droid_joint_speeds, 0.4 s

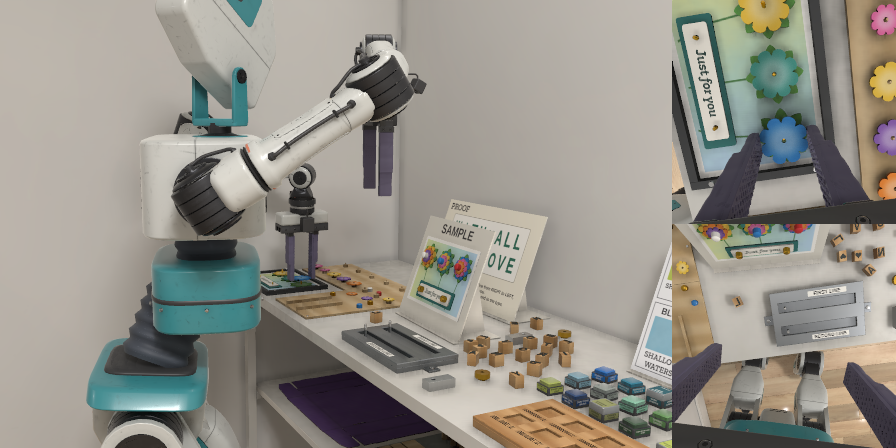R joints 122 6 -83 82 -59 103 -99, 371 31 304, 0 0 -100, 0 -100 0, 128. L joints 36 110 -54 123 92 -69 125, 275 491 29, -1 6 -100, 96 28 1, 47. Torso joints 298. Base. Camera 59 -1370 448, 16 98 -15, 99 -16 0

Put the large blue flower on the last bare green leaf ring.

[0.00, 0.00, 0.00, 0.00, 0.00, 0.00, 0.00, 0.00, -0.04, -0.04, -0.05, -0.01, -0.07, 0.06, 0.03, 0.67, 0.000, 0.000, 0.000, 0.000]
